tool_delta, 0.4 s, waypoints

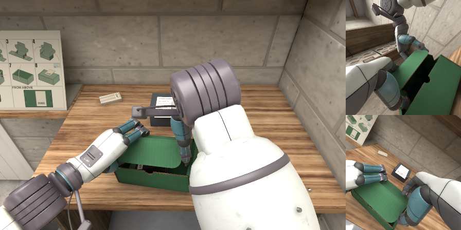R 21 411 376, 0 100 -4, 0 4 100, 56, tips 16 17 153, 30 93 154, 6 94 154. L -106 447 405, 38 58 72, -51 78 -35, 52, tips 18 -21 153, 29 -99 155, 6 -90 154. Base. Camera 1379, -1 65 76, 100 1 0

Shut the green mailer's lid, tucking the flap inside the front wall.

R484500504500500500490t505510500i500498500m500499501 L499503497500500501496t501498500i501505500m500499500 B500500500
